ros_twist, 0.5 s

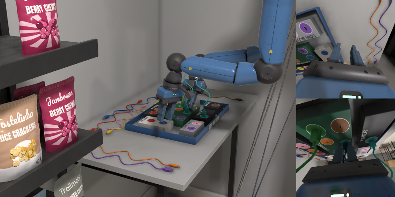R 442 -43 866, 5 57 -82, -100 8 -1, 16. L 444 252 921, 20 2 -98, 47 88 11, 33. Base. Camera -52 1526 1468, 38 -86 -33, -92 -40 -1

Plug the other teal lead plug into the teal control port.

right_twist: {linear: {x: 0.001, y: 0.000, z: 0.000}, angular: {x: 0.00, y: -0.01, z: -0.01}}
right_gripper: {position: 0.030}
left_twist: {linear: {x: 0.000, y: 0.000, z: 0.000}, angular: {x: 0.00, y: 0.00, z: 0.00}}
left_gripper: {position: 0.033}
cmd_vel: {linear: {x: 0.000, y: 0.000}, angular: {z: 0.000}}
